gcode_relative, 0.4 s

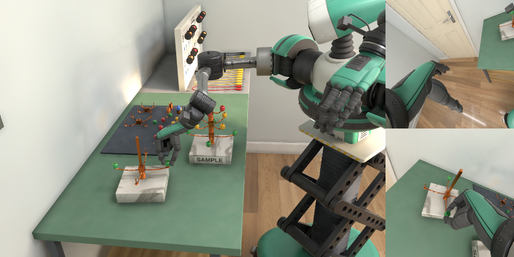R 617 -164 925, 19 16 -97, 65 -76 1, 5, tips 15 32 124, 16 59 126, 7 45 63, -10 43 56, -22 42 51. L 401 269 1187, 0 0 -100, -100 0 0, 96, tips 15 12 123, 21 -106 124, 4 -106 125, -13 -107 122, -28 -104 102. Base. Camera 996 698 1537, -43 -77 -47, -86 51 -6

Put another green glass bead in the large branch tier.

T1 G91 G1 X-0.2 Y0.0 Z-2.6 A0.0 B0.0 C0.0 S0.0
